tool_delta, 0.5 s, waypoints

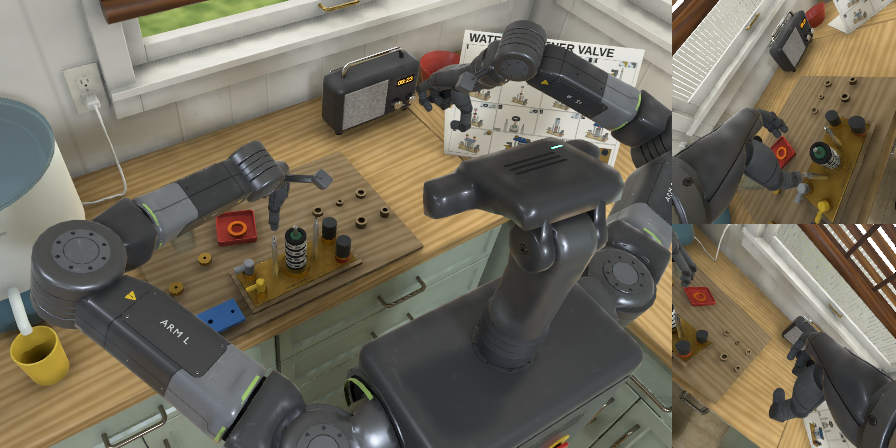R 228 690 865, 0 100 0, -67 0 75, 31, tips 16 15 107, 16 78 108, 6 44 74, -10 40 66, -21 39 60. L -73 802 732, 0 100 1, -6 1 -100, 65, tips 15 -7 124, 24 -87 125, 6 -87 126, -10 -40 66, -21 -39 59. Base. Camera 994, 3 75 66, 100 -5 0

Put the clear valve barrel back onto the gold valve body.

R500501500500500500499t500501500i500499500m500500500r500500499l500500500 L333467518499501469501t500501500i500499500m500499500r500500500l501500501 B500500500
